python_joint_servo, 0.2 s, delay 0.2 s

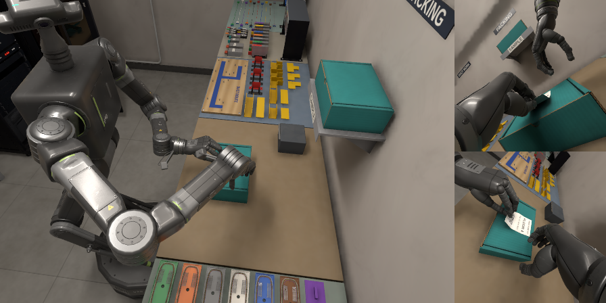R joints 73 49 -78 96 92 -57 -23, 483 -161 987, -1 -3 -100, 42 91 -3, 53, tips 15 13 124, 21 81 125, 4 81 126, -12 82 121, -27 83 109. L joints 24 16 -73 111 -54 -70 76, 431 -45 959, 76 -11 -64, -63 11 -77, 0, tips 15 -40 124, 21 -51 125, 4 -53 124, -13 -47 121, -27 -50 109. Torso joints 370. Base. Camera 398 -736 1733, 6 69 -72, 100 -7 2
right.servo_j([1.282, 0.860, -1.367, 1.684, 1.605, -0.999, -0.402])
right.gripper.move(0.053)
right.move_thumb(0.015, 0.013, 0.124)
right.move_index(0.021, 0.081, 0.125)
right.move_middle(0.004, 0.081, 0.126)
right.move_ring(-0.012, 0.082, 0.121)
right.move_little(-0.027, 0.083, 0.109)
left.servo_j([0.418, 0.280, -1.272, 1.941, -0.950, -1.220, 1.322])
left.gripper.move(0.000)
left.move_thumb(0.015, -0.040, 0.124)
left.move_index(0.021, -0.051, 0.125)
left.move_middle(0.004, -0.053, 0.124)
left.move_ring(-0.013, -0.047, 0.121)
left.move_little(-0.027, -0.050, 0.109)
torso.move(0.370)
base.move(0.000, 0.000, 0.000)

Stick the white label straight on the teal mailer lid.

right.servo_j([1.292, 0.813, -1.396, 1.657, 1.602, -0.982, -0.403])
right.move_middle(0.004, 0.082, 0.125)
right.move_little(-0.027, 0.084, 0.109)
left.servo_j([0.417, 0.281, -1.272, 1.937, -0.952, -1.217, 1.328])
left.move_thumb(0.016, -0.045, 0.123)
left.move_index(0.021, -0.046, 0.123)
left.move_middle(0.004, -0.051, 0.123)
left.move_little(-0.027, -0.049, 0.109)
torso.move(0.371)
